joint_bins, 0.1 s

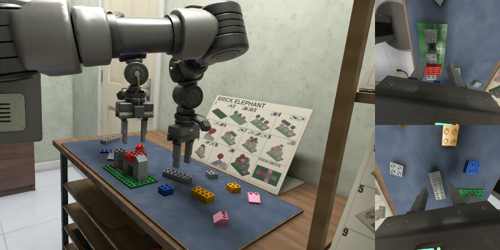R joints 102 19 -112 100 -70 8 62, 521 -145 855, 0 1 -100, -95 -31 0, 50. L joints 110 -3 -106 108 -67 13 104, 416 -18 906, 1 -1 -100, 99 -13 1, 50. Torso joints 665. Base. Camera 44 -755 1127, 61 77 -19, 79 -61 8

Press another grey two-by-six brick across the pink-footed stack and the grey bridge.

126 127 128 129 128 126 130 115 128 139 123 135 130 125 111 115 128 128 128 128
